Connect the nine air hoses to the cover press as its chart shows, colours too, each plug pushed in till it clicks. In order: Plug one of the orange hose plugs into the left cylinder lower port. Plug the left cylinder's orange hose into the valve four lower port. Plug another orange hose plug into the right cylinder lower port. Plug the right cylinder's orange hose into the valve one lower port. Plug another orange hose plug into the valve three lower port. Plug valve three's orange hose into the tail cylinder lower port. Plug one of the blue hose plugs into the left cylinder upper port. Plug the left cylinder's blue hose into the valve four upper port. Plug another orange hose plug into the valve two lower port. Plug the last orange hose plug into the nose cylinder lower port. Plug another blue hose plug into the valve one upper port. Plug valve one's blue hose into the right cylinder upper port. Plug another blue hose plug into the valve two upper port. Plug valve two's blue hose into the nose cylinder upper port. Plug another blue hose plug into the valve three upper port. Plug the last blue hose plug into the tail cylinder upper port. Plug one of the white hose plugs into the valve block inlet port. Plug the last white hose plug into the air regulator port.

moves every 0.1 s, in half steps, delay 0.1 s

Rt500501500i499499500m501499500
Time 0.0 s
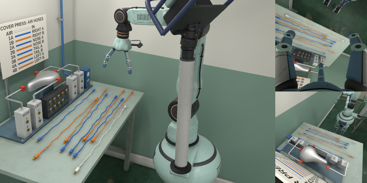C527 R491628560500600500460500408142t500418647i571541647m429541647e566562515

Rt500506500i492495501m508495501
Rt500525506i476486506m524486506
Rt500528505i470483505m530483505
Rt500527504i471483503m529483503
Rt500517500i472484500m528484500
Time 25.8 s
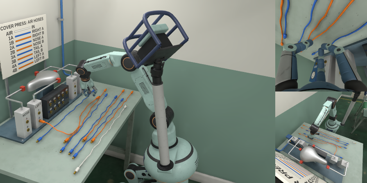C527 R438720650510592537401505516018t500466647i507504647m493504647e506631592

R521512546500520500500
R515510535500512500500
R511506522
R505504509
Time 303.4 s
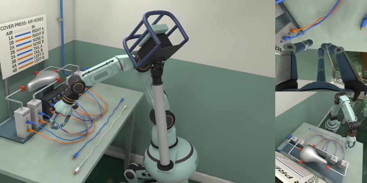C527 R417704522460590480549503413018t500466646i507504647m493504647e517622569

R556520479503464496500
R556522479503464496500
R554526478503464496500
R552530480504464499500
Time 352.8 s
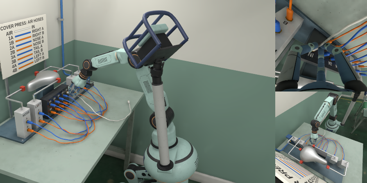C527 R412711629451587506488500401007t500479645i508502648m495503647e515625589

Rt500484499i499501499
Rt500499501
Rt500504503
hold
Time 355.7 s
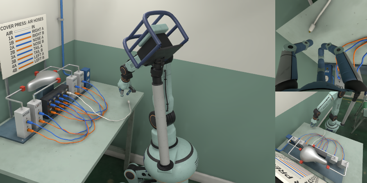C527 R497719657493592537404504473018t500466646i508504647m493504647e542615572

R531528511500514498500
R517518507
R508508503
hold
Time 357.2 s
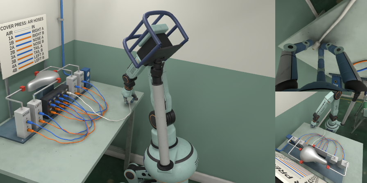C527 R503735661498593537402506481017t500466646i507503646m493504647e535617582

Ri504503503
Ri507505505
Ri510507506
Rt500501500i513509508
Rt500500501i515511508m502500499
Ri517512508
R500508500t500499500i520514509
Rt500506499i499500501m505498499
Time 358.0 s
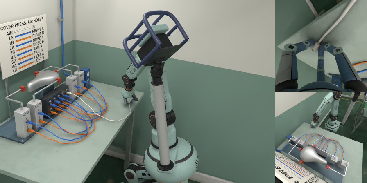C527 R503735661498593537402505481016t500466647i504502645m491504647e534617582

Rt500507499
Rt500506500i499500501
Rt500505500
Rt500501500m505499498
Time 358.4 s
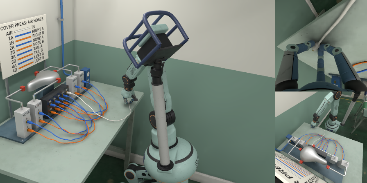C527 R503736661498593537402505481011t500472647i503501645m491503648e534617582

Rt500511496i489494492m518492489
Rt500521490i478488481m529485477
Rt500527486i471484472m536482468
R502506500m534483469
Rt500524488
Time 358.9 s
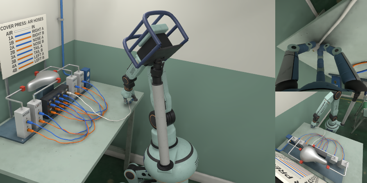C527 R503736661498593537402505481007t500476645i502500644m493501647e534617583

Rm534483470
hold
hold
R502492500
R500478502500498500500
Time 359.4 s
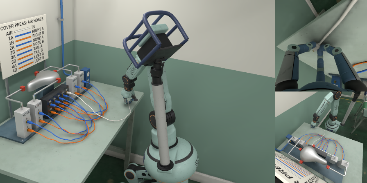C527 R503736661498593537402505481006t500476645i502500644m493501647e534617583

R485462508500490500500t500521490i474486477m532485473
R467452515500480500500t500516493i479489484m527488480
R449444526498470502500
R438440534498464502500
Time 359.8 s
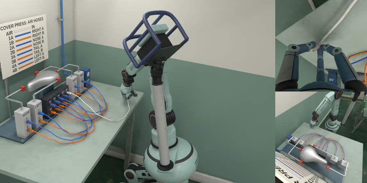C527 R498727663494593537405505471006t500476645i502501644m493501647e536616580

R430446541498462502500
R425452547500462502500
R423462550500462502500
R421468552498462502500t500518492i478488481m528487478
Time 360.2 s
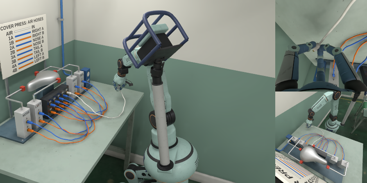C527 R482715672483593532417504445007t500476645i502501645m493501647e533617584

R420478556498462502500t500520490i475486478m531485474
R420486556499462504500t500523489i472485475m533484471
R418496557499462504500t500524488i471484473m534483469
R418506557500462502500
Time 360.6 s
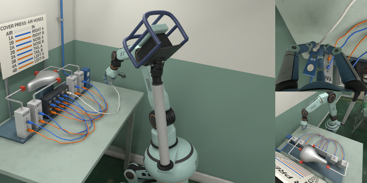C527 R464711684474593524436502423006t500476645i502500644m493501647e525623597

R420520556498464502500
R425530552498464502500
R432542546500464502500
R441550537500468502500
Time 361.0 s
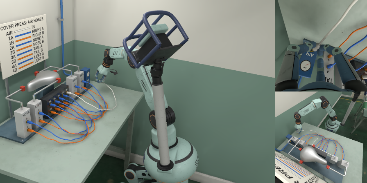C527 R446716695468594514460500408006t500476645i502500644m493501647e515635614

R457548525500482502500
R471542516
R485528508t500521490i474486477m532485473
R491514505t500516493i480489484m527488480
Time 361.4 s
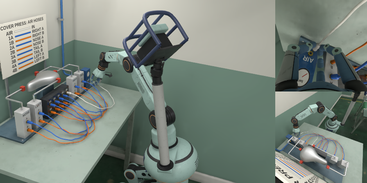C527 R437726700467594509471499404006t500476645i502500644m493501647e508647625

R498506502
R500502500
hold
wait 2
R495490503502498500500
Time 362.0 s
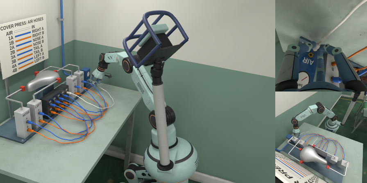C527 R437727700466594510471500404007t500476645i502500644m493501647e507648625

R491482505502496502500
R489486504
R489496504
R489502504
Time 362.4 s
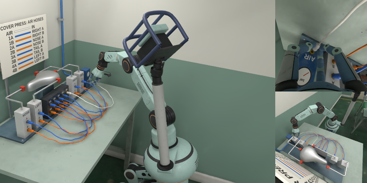C527 R435724701465593510473500404007t500476645i502500644m493501647e507649626

R489502504
R489500502
R488500502
R487502504
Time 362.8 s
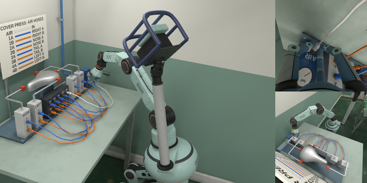C527 R433725702465593510473500404007t500476645i502500644m493501647e506651627

R485502506500500500500t500519491i476487480m530486476
R483502505t500522489i473486476m532485473
R485502504t500524488i471484473m534483470
R485502504
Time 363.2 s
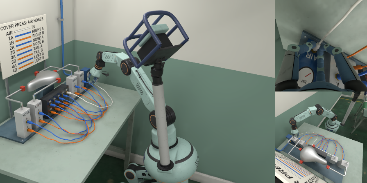C527 R431725703466593510472500404006t500476645i503500645m494501647e505653628

hold
R491502503m533484470
R494502501i470485473
R494502501
